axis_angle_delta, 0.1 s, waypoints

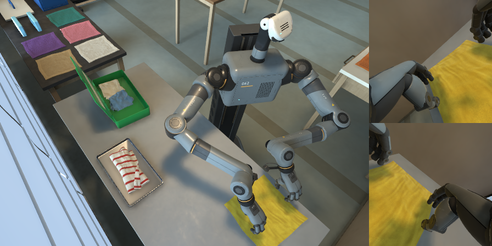R 657 -145 80, 1 0 -100, 88 47 1, 43, tips 17 17 124, 26 77 125, 6 77 125, -15 77 121. L 569 34 80, 0 0 -100, -91 -42 -1, 44, tips 17 -17 123, 26 -77 124, 6 -77 124, -15 -77 121. Base. Camera 874 -502 1106, -59 12 -80, 17 99 3

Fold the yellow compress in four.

right position: 0.8 0.6 -2.8; rotation: -0.25 0.67 -0.70 0.7; thumb: 0.0 0.0 0.0; index: 0.0 0.0 0.0; middle: 0.0 0.0 0.0; ring: 0.0 0.0 0.0
left position: 0.7 0.6 -2.2; rotation: 0.28 -0.95 0.15 3.6; gripper: 4.4; thumb: 0.0 0.0 0.0; index: 0.0 0.1 0.0; middle: 0.0 0.0 0.0; ring: 0.0 0.0 0.0
base: 0.0 0.0 0.0
